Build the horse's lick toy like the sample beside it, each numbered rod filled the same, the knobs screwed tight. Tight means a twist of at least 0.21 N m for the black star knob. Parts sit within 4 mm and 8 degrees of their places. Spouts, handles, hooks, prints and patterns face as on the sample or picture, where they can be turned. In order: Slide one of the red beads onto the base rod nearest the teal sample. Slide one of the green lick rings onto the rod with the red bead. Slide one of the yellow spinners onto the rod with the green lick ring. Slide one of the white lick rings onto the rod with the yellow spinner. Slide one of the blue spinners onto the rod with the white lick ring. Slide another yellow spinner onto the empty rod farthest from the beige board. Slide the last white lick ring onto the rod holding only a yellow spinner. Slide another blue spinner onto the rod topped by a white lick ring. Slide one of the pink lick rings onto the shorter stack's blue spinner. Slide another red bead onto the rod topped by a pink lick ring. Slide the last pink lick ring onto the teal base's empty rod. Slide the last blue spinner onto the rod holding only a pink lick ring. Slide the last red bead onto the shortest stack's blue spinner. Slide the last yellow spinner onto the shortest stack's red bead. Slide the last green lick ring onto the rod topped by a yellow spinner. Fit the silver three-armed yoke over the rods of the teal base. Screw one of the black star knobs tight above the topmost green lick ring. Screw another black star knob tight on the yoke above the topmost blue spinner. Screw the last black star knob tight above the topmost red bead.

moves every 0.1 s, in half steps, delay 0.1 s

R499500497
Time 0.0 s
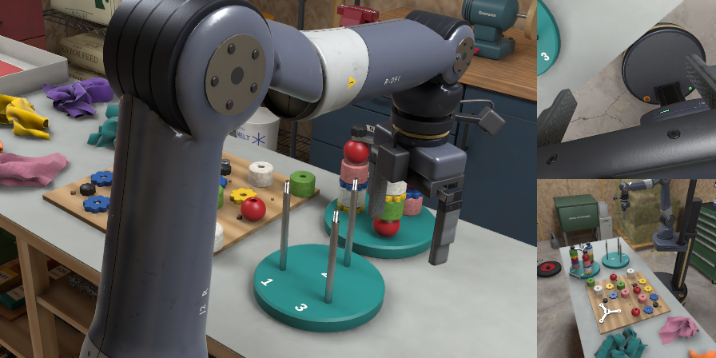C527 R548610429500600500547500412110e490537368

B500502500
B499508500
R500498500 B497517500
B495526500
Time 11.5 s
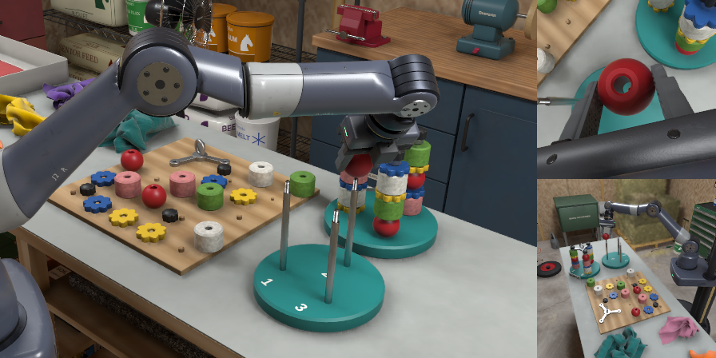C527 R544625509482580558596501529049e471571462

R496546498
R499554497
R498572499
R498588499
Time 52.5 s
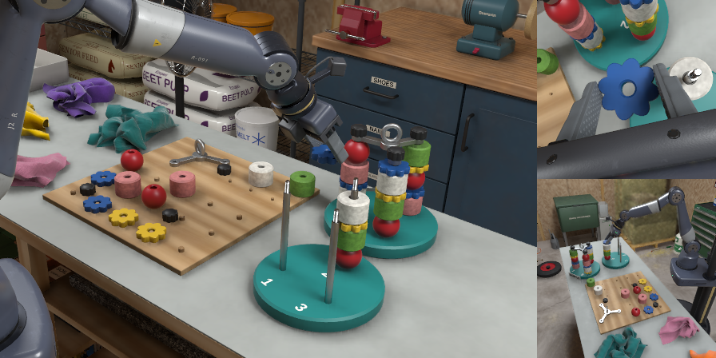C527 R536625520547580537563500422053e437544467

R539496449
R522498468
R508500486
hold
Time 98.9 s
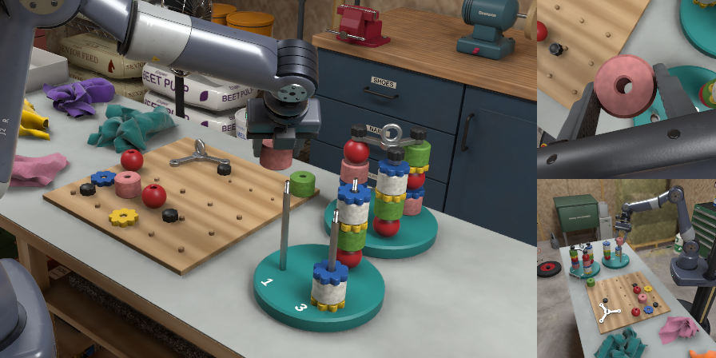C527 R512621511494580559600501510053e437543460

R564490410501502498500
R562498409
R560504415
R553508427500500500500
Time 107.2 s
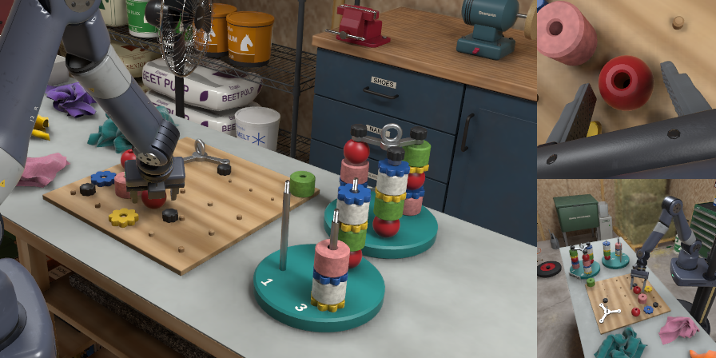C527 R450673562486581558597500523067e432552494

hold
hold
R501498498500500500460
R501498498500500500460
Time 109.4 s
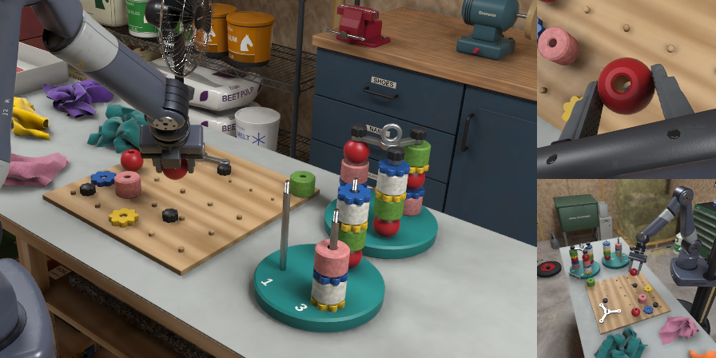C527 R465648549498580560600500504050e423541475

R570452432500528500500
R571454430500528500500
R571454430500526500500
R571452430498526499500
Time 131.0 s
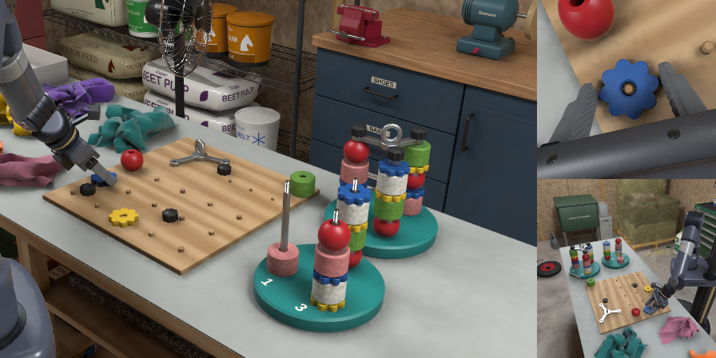C527 R419675588548580536561500421059e395560515

R499498497500500500490
R501498498500500500490
R501500498500500500490
hold
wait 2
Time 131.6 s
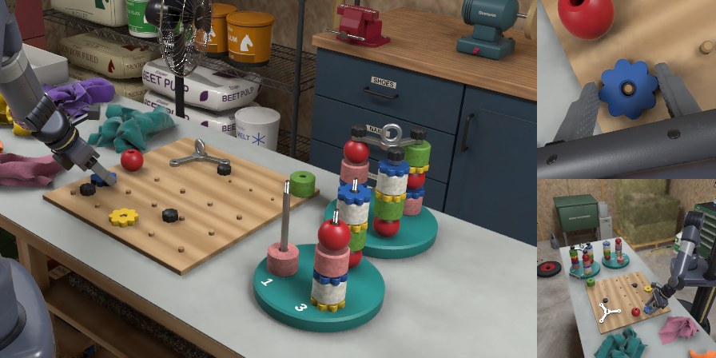C527 R419675588548580536561499421057e395560515

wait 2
R501480498
R504456495
R515428485
R529414473500496500500
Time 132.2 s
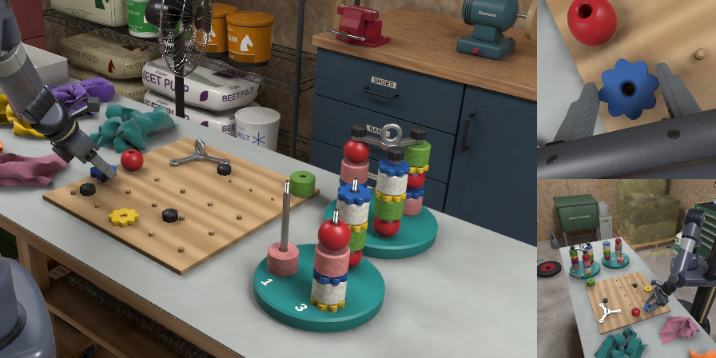C527 R420669587548580536561499421057e395558513

R546418458500492500500
R563434444500492500500
R572444437500492500500
R574448433500492500500
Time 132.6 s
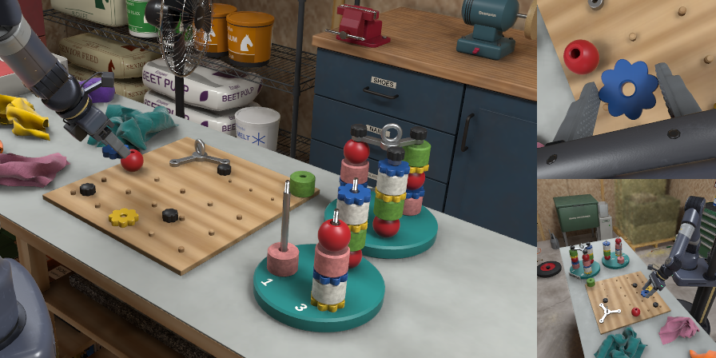C527 R431653578545580539565500424057e400546497

R574452433500490500500
R574452433500490500500
R574452433500490500500
R574452433498490499500
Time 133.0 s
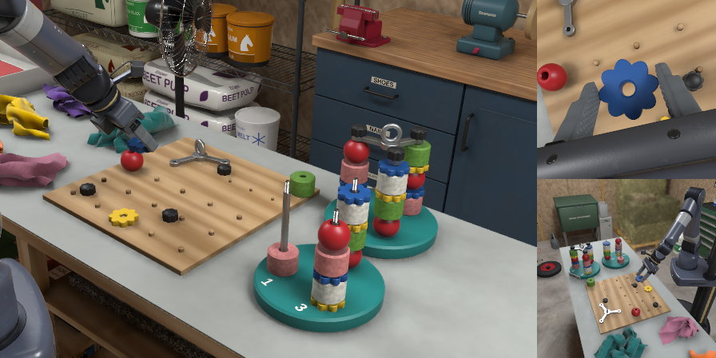C527 R447642564542580543571501429057e406539480

R574456433499492497500
R573460435499492497500
R571466434500490500500
R570470436500490500500
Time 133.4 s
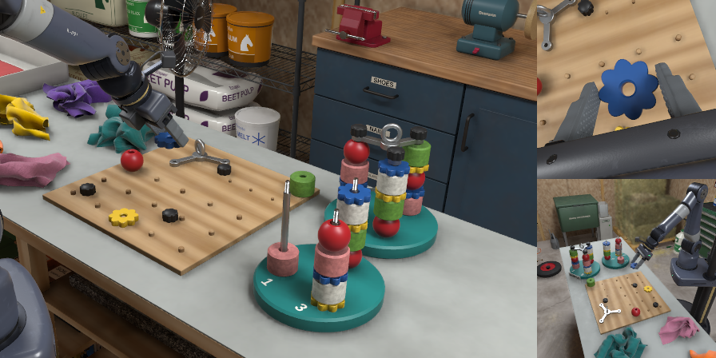C527 R464633550539580545575500434057e406535466

R573474435498490499500
R574480433498490499500
R577484430500490500500
R580488429501490498500
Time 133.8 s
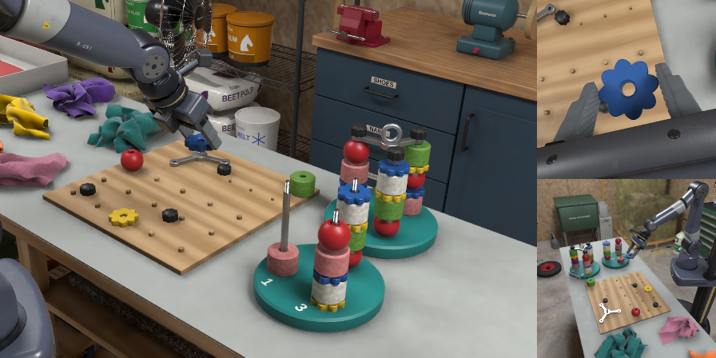C527 R480628536536580548580501440057e406535459

R583490426499490497500
R581492426498490499500
R580492428498490499500
R580492429500490500500
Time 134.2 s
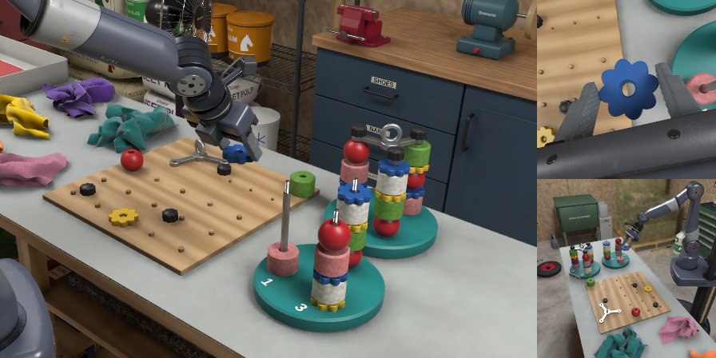C527 R498626520532580550584501446057e412535459

R574492432500492500500
R565492438499492497500
R549494456499494497500
R531496472
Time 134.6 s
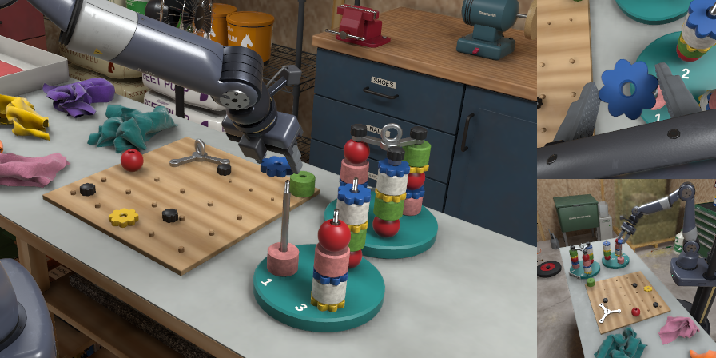C527 R514624506529580553588500452057e422537458

R514498487500500500500
R502498496
hold
hold
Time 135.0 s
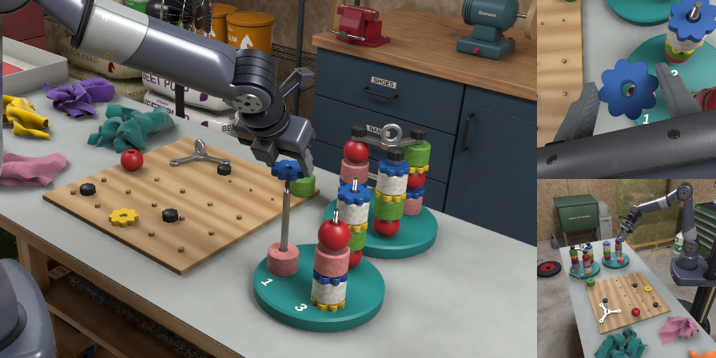C527 R517624504529580553588500452057e426538457

R498512499500498500500
R498526499
R498534499
R498538499
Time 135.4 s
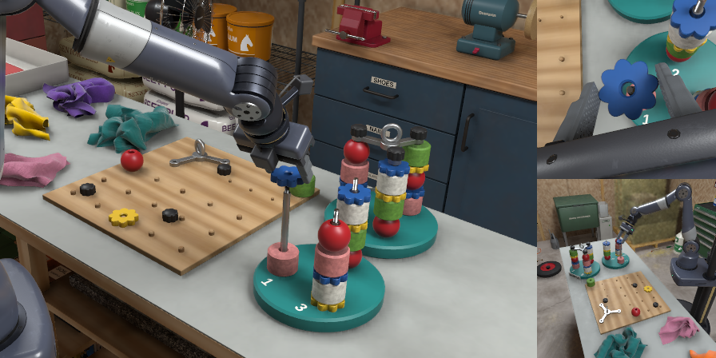C527 R516628504528580553588500453057e427539457

R498546499
R501556498
R499574497
R498590499
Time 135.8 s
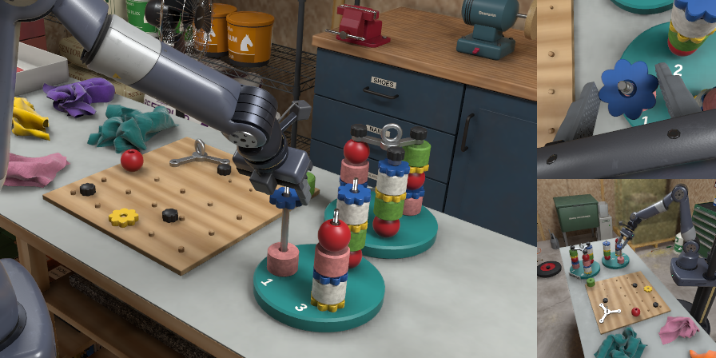C527 R516639504528580553588500453057e432541458

R498590499
R498578499
R499554497
R499532497500500500517
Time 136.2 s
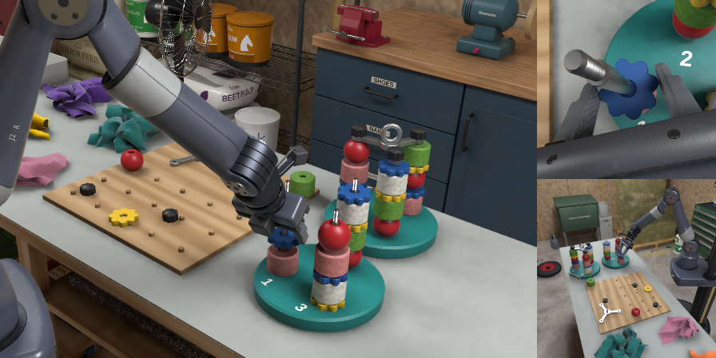C527 R516658504528580553588500453057e443546461

R498514499
R498504499
hold
hold
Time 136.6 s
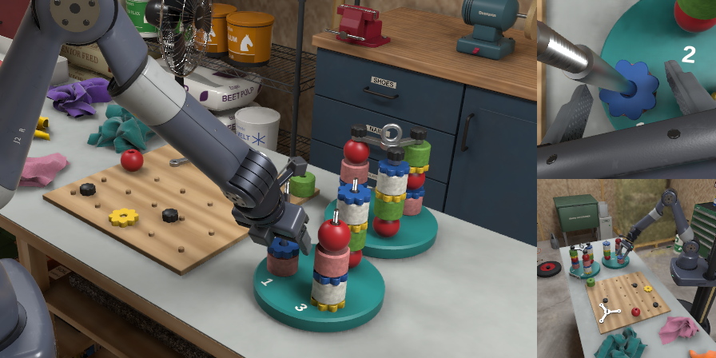C527 R516661504528580553588500453074e446548461

hold
R494482489
R485464479
R473438467
R463418465500500500493
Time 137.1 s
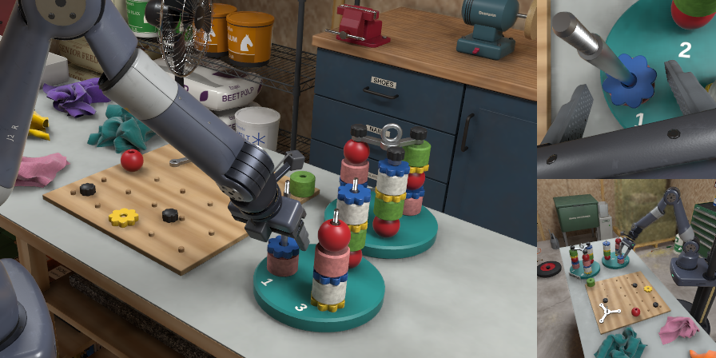C527 R514656501528580553588500453074e443546460

R451408482500502500500
R443412506
R438424539500502500500
R438438561500504500500
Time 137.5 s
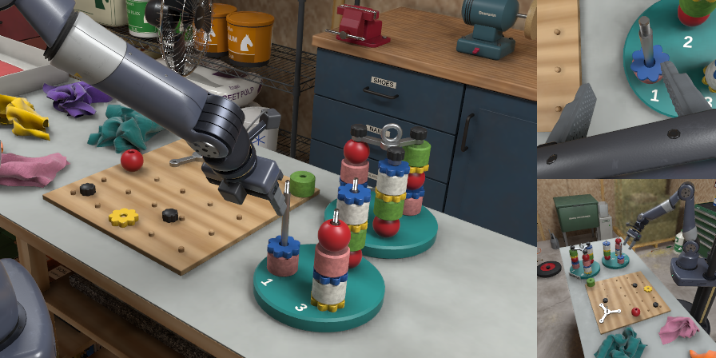C527 R503637499529580552588500452067e423538456

R435454577500504500500
R435468581500504500500
R434482585502504501500
R435498583502504501500
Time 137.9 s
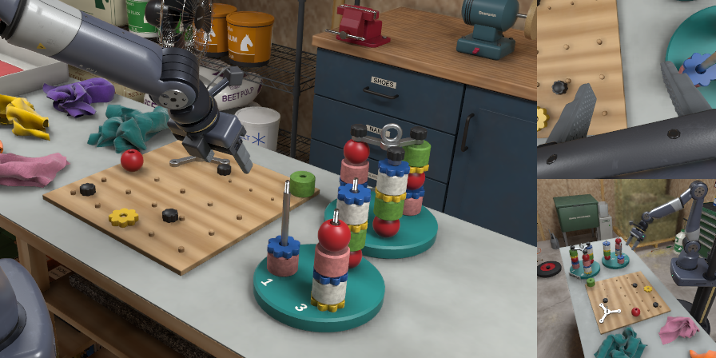C527 R489627516531580551586499449067e407535455

R434512585502504501500
R435522583501504503500
R435532583499504502500
R438536580500504500500
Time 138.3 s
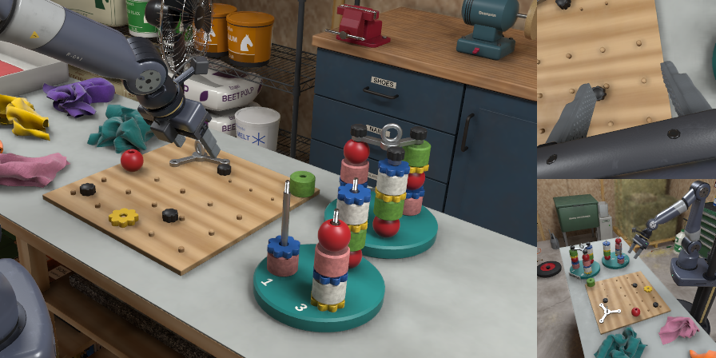C527 R474631534532580550584500446067e404534457

R436538579502504501500
R437536578502504501500
R440534575502504501500
R442534575502504501500
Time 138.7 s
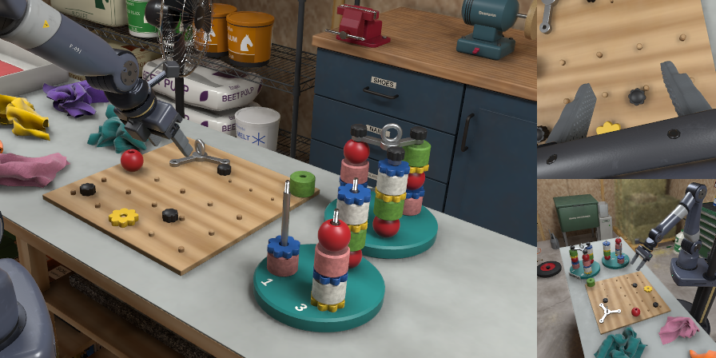C527 R460639552534580549583499444067e408536466

R442534575502504501500
R439536578500506500500
R436538579
R436538579502504501500
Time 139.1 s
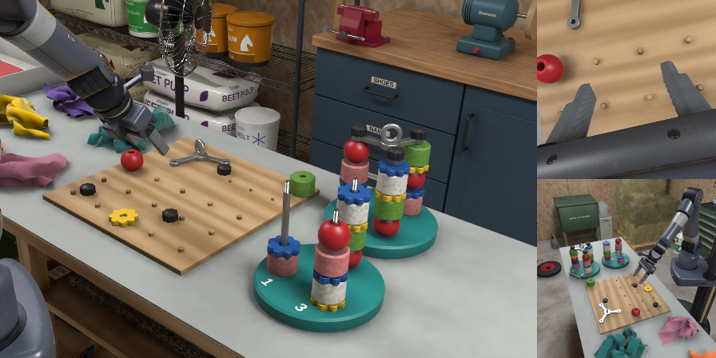C527 R447647569536580548581499441067e408539481

R437536578501506503500
R437534578
R441534573502504501500
R449530565
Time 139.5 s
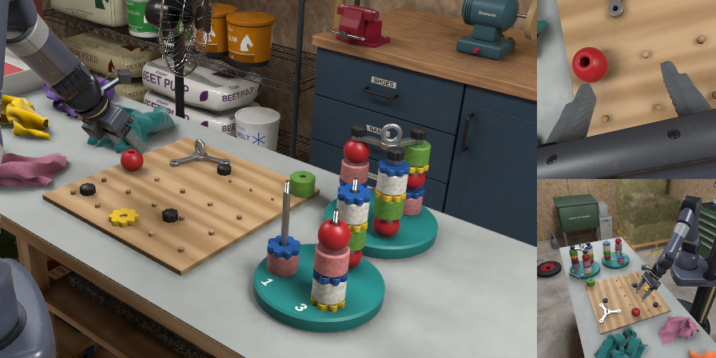C527 R433655587537580547579499439067e405547497

R463522547502502501500
R478512527
R491504511
R497500503500500500500
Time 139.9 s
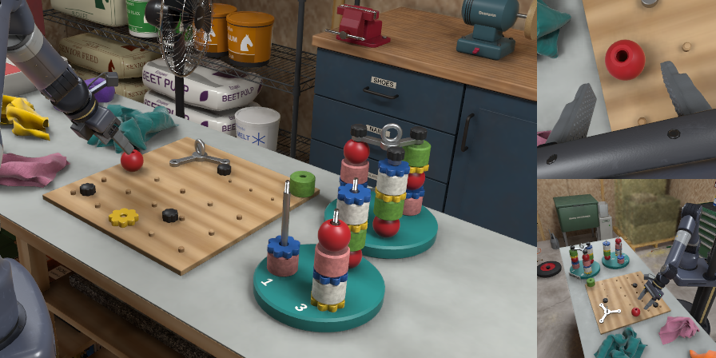C527 R425660596538580547578500437067e401553507

hold
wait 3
R502498496
hold
R502498496
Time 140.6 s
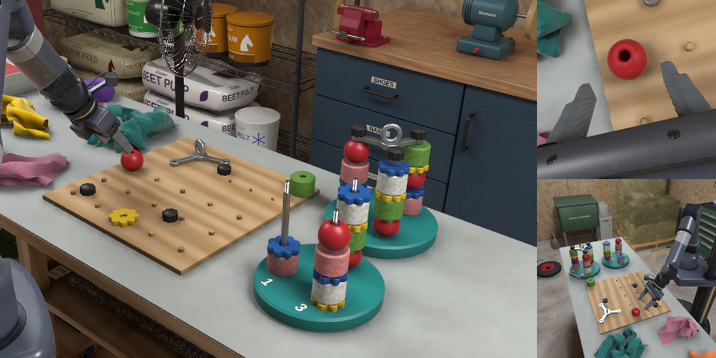C527 R425660596538580546578500437067e401553508

hold
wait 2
R508514508
R516532518
R526548526
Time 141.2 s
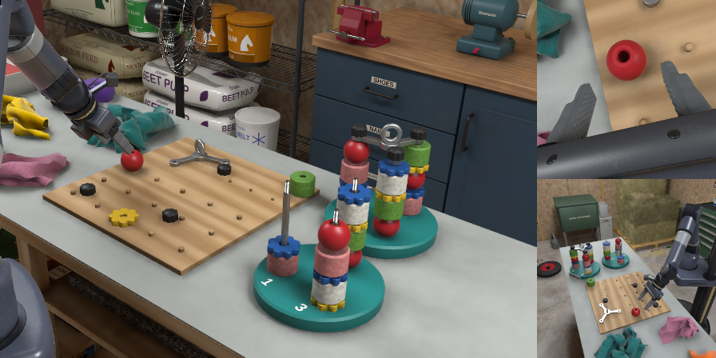C527 R426661597538580546578500437067e401554509

R529556529
R522544525
R513528514
R507510505
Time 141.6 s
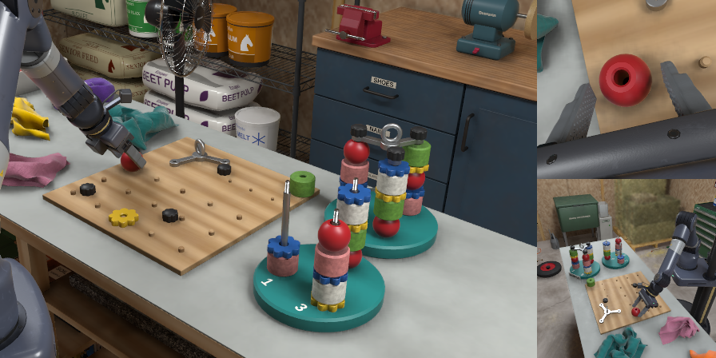C527 R431672603538580546578500437067e404562517

R502502501
hold
R501498498500500500460
R501498498500500500460
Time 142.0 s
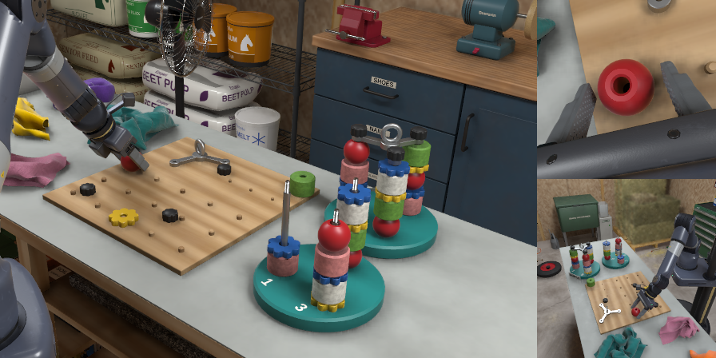C527 R432674604538580546578500437067e405564519

R501498498500500500460
R499498497500500500460
R499498497500500500490
R499498497500500500490
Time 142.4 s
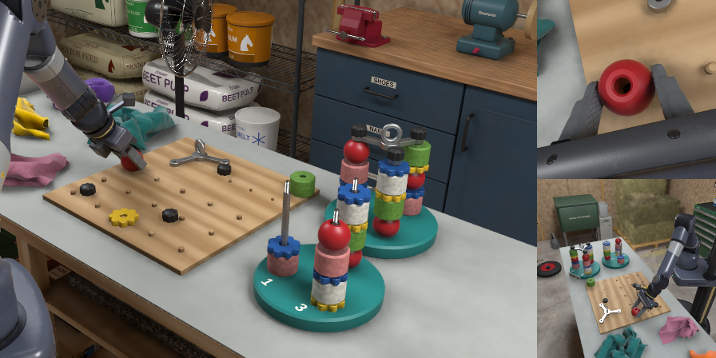C527 R432674604538580546578500437049e405564519

R501498498500500500490
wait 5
R499480497
R502458494
R511432483
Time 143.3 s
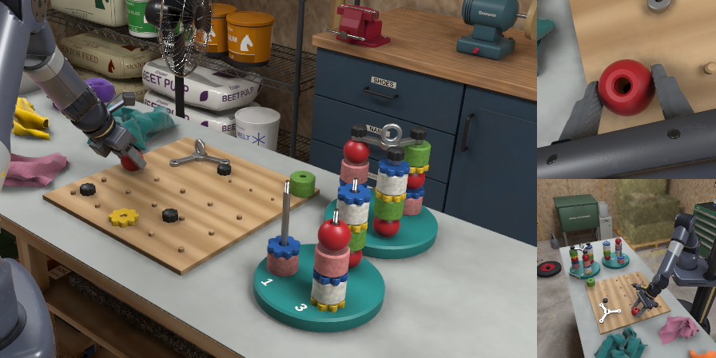C527 R432672604538580546578500437049e405563518

R525416467
R541420448
R555440432
R563454422
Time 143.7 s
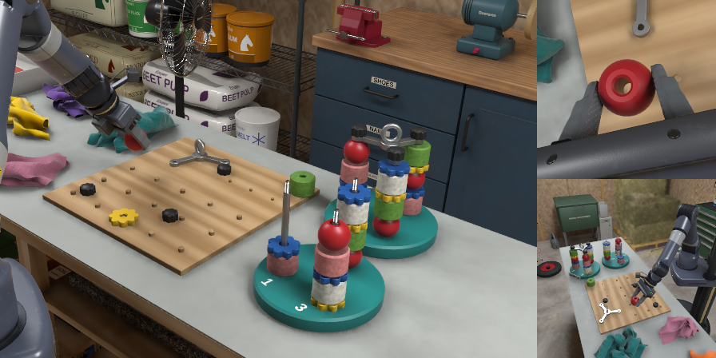C527 R437656598538580546578500437049e407553507

R566460421
R566460419
R565460419
R565460419
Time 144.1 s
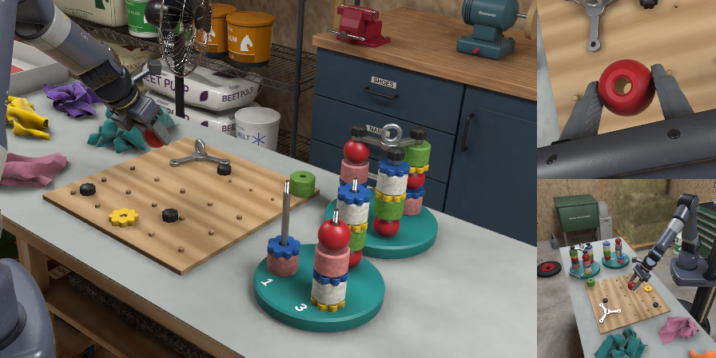C527 R452647581537580547578500437049e411544492

R566462419
R564462421
R564462421
R565460419
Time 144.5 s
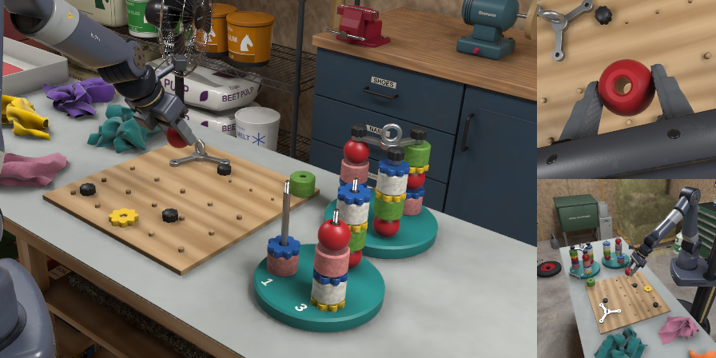C527 R466639564538580547578500437049e412539477

R566460419
R566462419
R565464419
R565466417
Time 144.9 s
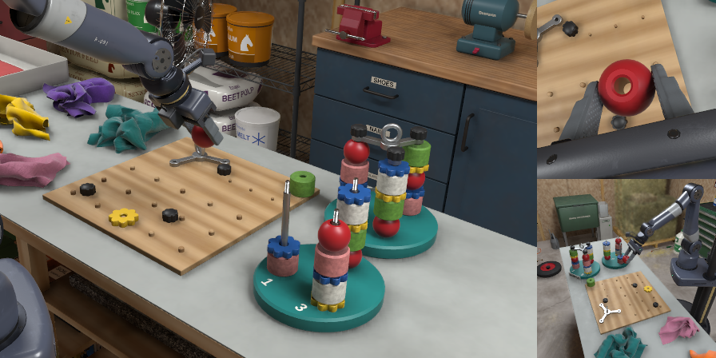C527 R480630547538580546578500437049e411536466

R567470418
R567476418
R570480417
R569488414
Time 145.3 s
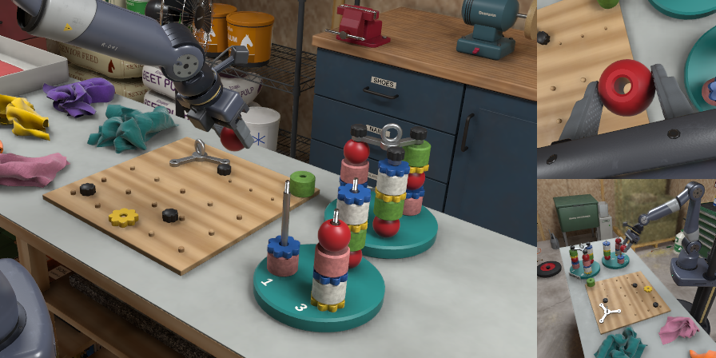C527 R495624529537580546578500437049e411535460

R568492416
R564498421500502500500
R557500431
R541500448
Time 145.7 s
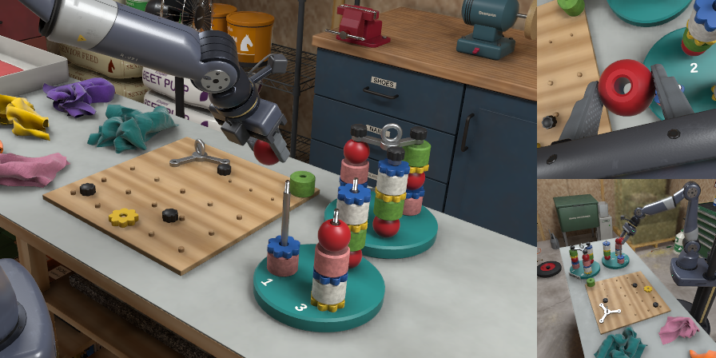C527 R510622511538580546577501437049e417536458

R524500469
R511500485
hold
hold
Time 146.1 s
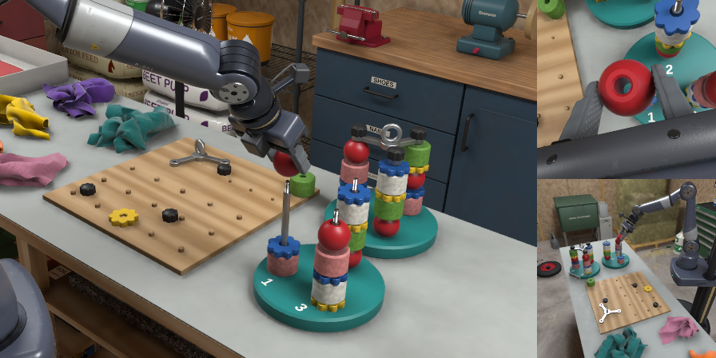C527 R517622503538580546577500436049e421537457

hold
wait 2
R497500501
hold
hold
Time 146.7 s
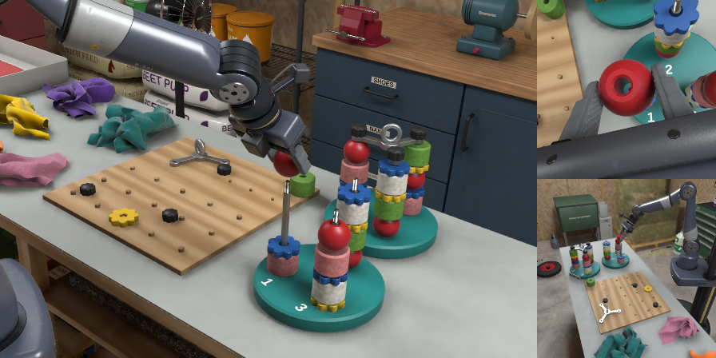C527 R517622504538580546577500436049e421537457

hold
R501510498
R500524500
R500532500
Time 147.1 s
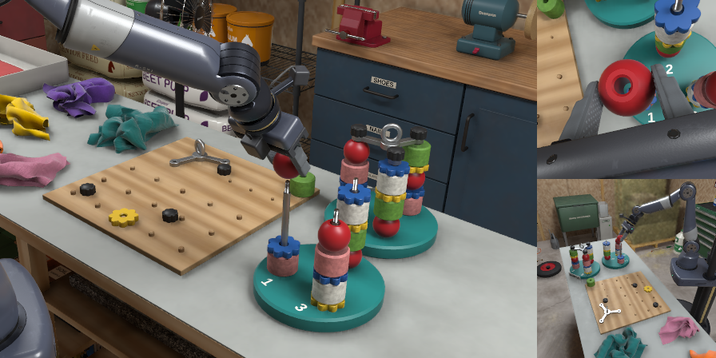C527 R517624504538580546577500436049e421537457

R498536499
R499542497
R499550497
R500566500
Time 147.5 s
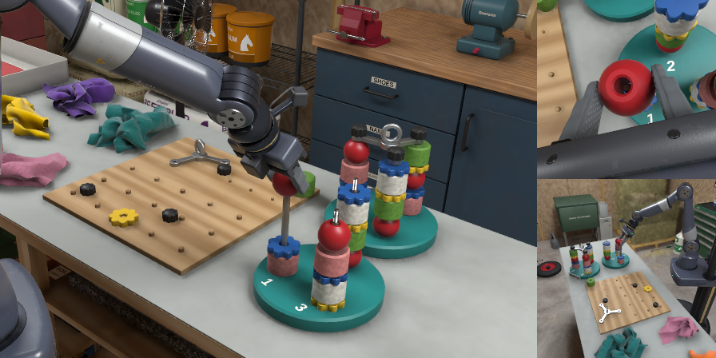C527 R517633504538580546577500436049e425538458

R500582500
R498584499
R499572497
R499552497
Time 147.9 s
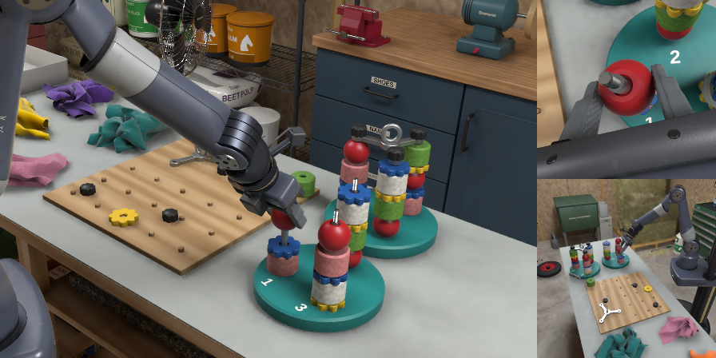C527 R517650504538580546577500436049e435542461

R499532497501500498518
R498512499
R498502499
hold
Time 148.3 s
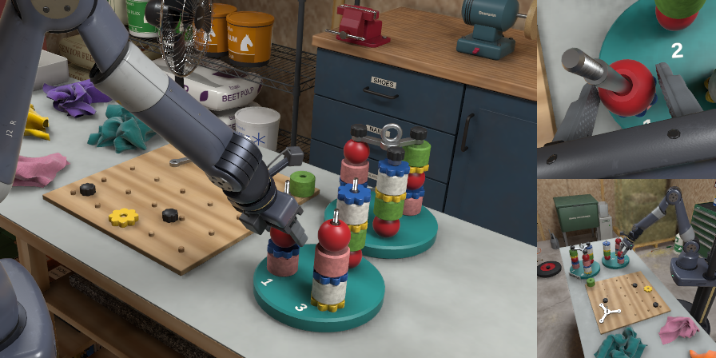C527 R517656504538580546577500436063e440545462

hold
hold
R492484492
R484466482
R466442477500502500500
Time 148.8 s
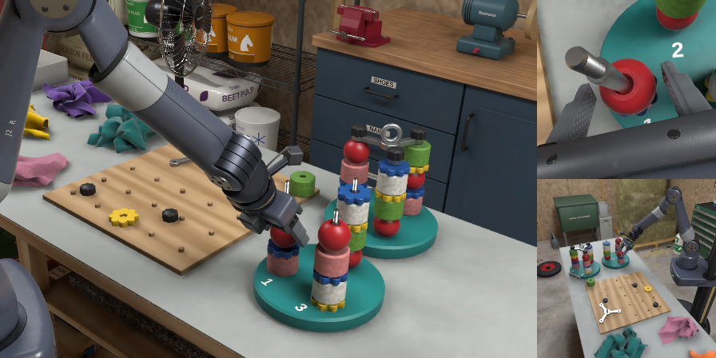C527 R516655503538580546577500436067e439544462

R452424480500506500507
R441418497500512500500
R435426516499516502500
R433440530499518502500
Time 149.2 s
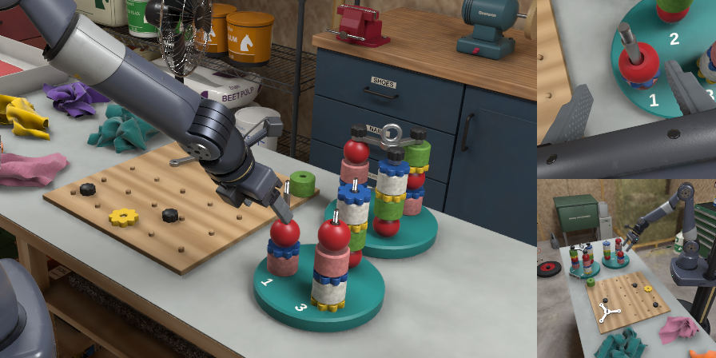C527 R507640500541580544574500433074e421537457

R434454537500518500500
R436468538500518500500
R440482535502516501500
R443494532502516501500
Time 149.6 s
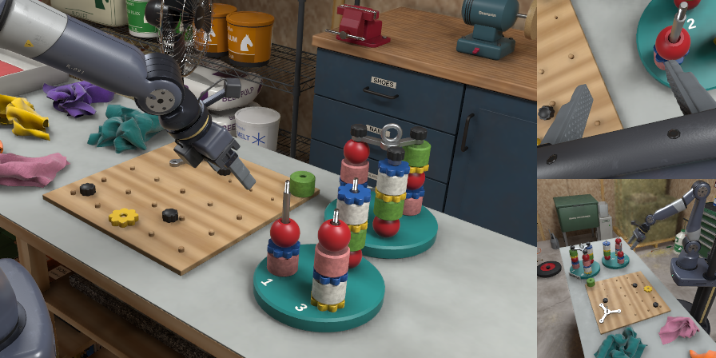C527 R492629508546580538564499423074e402534453

R445504533500516500500
R447512532500514500500
R448518530502514501500
R449524528502514501500
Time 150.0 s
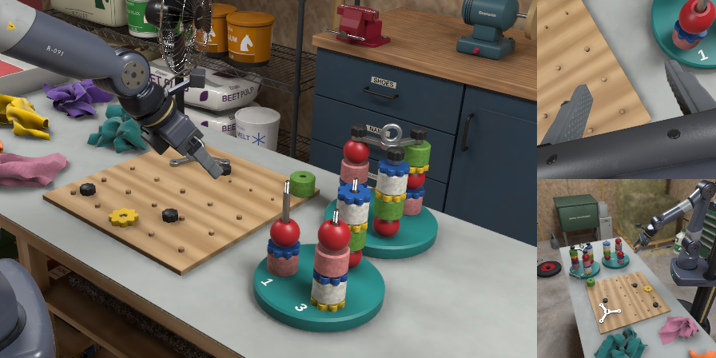C527 R480630515551580533555499417074e397534450

R448528530501514503500
R445532533501514503500
R440536533500516500500
R432542539500518500500
